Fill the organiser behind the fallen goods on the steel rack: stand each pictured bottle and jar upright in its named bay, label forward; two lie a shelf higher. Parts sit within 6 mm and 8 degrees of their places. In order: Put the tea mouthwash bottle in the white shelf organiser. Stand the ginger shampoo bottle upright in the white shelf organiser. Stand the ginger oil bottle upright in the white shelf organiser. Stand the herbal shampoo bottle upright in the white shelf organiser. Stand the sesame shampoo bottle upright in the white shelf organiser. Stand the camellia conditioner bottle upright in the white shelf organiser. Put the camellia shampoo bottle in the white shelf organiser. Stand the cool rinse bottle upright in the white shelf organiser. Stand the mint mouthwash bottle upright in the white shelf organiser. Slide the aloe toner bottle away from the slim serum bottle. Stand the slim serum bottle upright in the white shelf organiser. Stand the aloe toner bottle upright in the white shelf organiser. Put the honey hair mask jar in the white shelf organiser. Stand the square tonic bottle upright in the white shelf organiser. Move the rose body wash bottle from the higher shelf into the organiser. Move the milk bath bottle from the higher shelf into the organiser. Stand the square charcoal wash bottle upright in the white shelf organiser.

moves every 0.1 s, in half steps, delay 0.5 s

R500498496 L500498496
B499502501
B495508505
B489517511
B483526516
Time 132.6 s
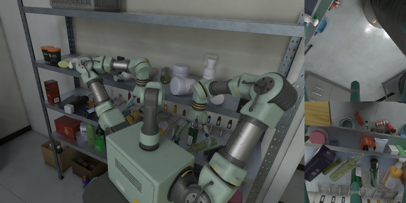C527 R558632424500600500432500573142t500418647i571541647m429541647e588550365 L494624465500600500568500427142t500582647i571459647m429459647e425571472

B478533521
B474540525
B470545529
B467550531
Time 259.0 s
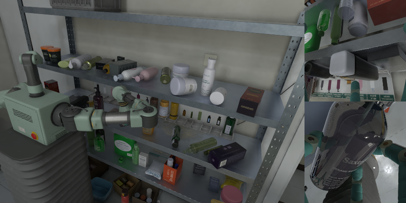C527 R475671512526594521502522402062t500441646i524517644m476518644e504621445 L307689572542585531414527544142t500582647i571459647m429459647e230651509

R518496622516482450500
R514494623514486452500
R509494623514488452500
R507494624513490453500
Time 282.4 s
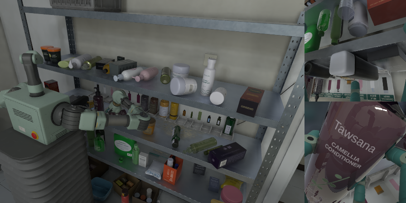C527 R435687552469587538454451574066t500441646i521524643m479524643e495648474 L307689572542585531414527544142t500582647i571459647m429459647e230651508

R512444403462546534500
R509446411463544532500
R508450419466542529500
R506462440474532522500
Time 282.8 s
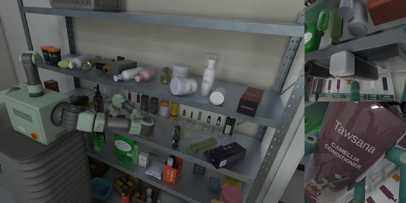C527 R436681535464583542486451586066t500441646i521524643m479524643e501644457 L307689572542585531414527544142t500582647i571459647m429459647e230651509

R505474461483520515500
R501484481490510509500
R501490492
hold
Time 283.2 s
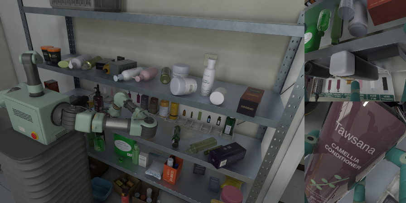C527 R438672518457583535520472594065t500441646i520524643m479524643e504635441 L307689572542585531414527544142t500582647i571459647m429459647e230651509

hold
hold
B500501500
B496509500
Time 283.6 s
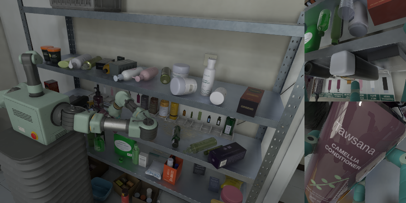C527 R439667509453582532537486592065t500441646i519524643m479524643e504631433 L307689572542585531414527544142t500582647i571459647m429459647e230651509

B490522501
B485535502
B483540502
B484537502
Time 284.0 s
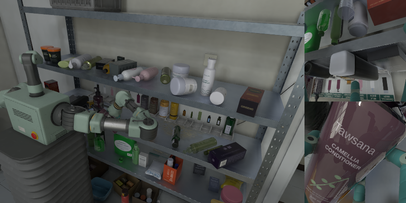C527 R439667509453582531538487592065t500441646i519524643m479524643e504631432 L307689572542585531414527544142t500582647i571459647m429459647e230651509

B489526501
hold
hold
hold
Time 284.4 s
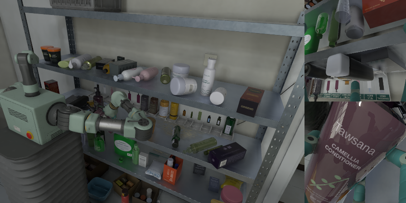C527 R429668510452582531538487592065t500441646i519525642m479524643e495631434 L297688572542585531414526544142t500582647i571459647m429459647e220652508

hold
R486490498
hold
hold
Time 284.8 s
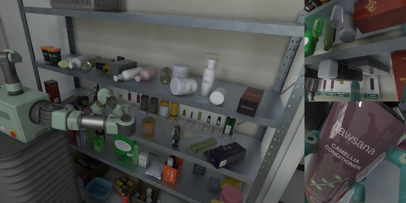C527 R414666511453583531537487592065t500441646i519525643m479524643e482631434 L282689573543585531414528544142t500582647i571459647m429459647e208651510

hold
hold
hold
hold
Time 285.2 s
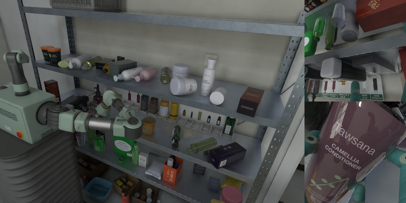C527 R419668511452582531537487592065t500441646i519525642m479524643e483631434 L287689573542585531414526544142t500582647i571459647m429459647e209651509

hold
R500488504502506501500
R505484515504514502500
R517476537508532506500
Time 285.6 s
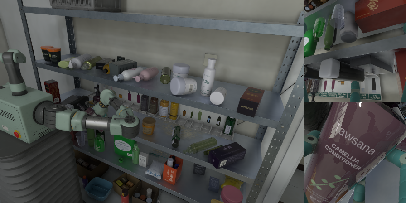C527 R417667511453582531537487592065t500441646i519525642m479524643e483631435 L285689573542585531414527544142t500582647i571459647m429459647e208651509

R530468558515546511500
R540462575520558515500
R547460585523564518500
R548460592526566520500
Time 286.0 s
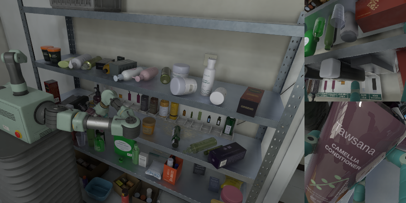C527 R418667512453582532539487591065t500441646i519525642m479524643e483631434 L286689573542585531414527544142t500582647i571459647m429459647e208651509

R549464596528564520500
R546474602528560520500
R545482605528556520500
R543492611531552519500
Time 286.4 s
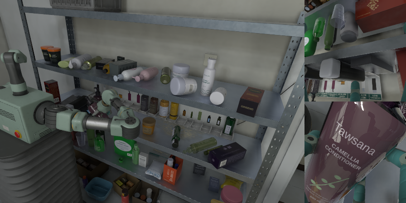C527 R425662526461573556568482571065t500441646i519525642m479524643e483631433 L286689573542585531414527544142t500582647i571459647m429459647e208651509

R537498613532548518500
R534504616531542513500
R529508616532538511500
R529510618532534511500i486477490
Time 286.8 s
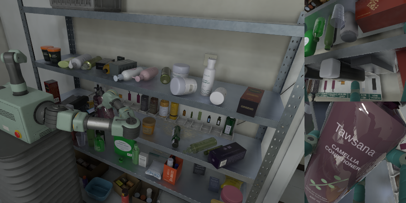C527 R433657542477560576590483541065t500441646i518525642m479524643e483633437 L286689573542585531414527544142t500582647i571459647m429459647e208651509

R526514619533530509500
R526514619532526507500e431612588
R526516619531522504500e411620589
R529520618529520503500e408604585
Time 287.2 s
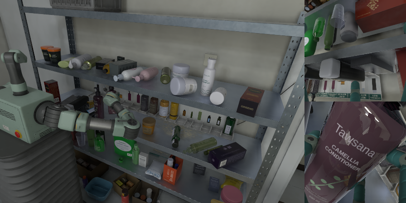C527 R440658564495543590599488511064t500441646i517525642m479524643e481644450 L286689573542585531414527544142t500582647i571459647m429459647e208651509

R531522617527516503500e411576584
R532522615525512502500e419546585
R531522613522508500500e422526589
R529522607518506499500e425508590
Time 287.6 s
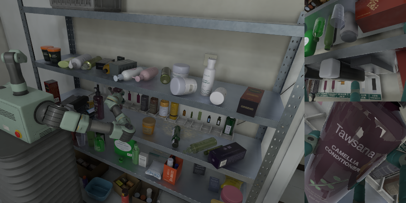C527 R446661586510525596599493492064t500441646i517525642m479524643e472662466 L286689573542585531414527544142t500582647i571459647m429459647e208651509

R525522601513504499500e430492590
R520516586e437480582
R515508569504500500500e448472573
R507500544e462474554
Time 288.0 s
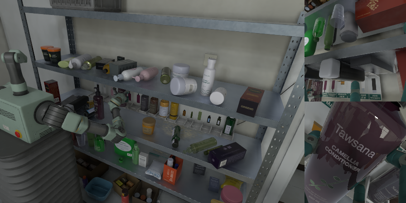C527 R452666608519509598598497482064t500441646i517525642m479524643e457677481 L286689573542585531414527544142t500582647i571459647m429459647e208651509

R503494525e476478538
R500492511e488484523
Re495488513
hold
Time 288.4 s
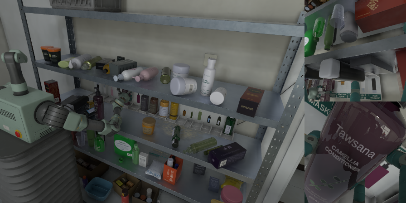C527 R457671626521502598598498479064t500441646i517525642m479524643e444677496 L286689573542585531414527544142t500582647i571459647m429459647e208651509

hold
hold
R500492496
hold
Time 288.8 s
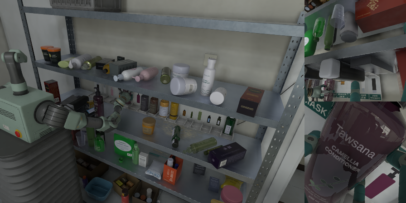C527 R458672631521502598598498479064t500441646i517525642m479524643e440674503 L286689573542585531414527544142t500582647i571459647m429459647e208651509

R500488494
R500488494
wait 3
R500494496
R500498496498502499500
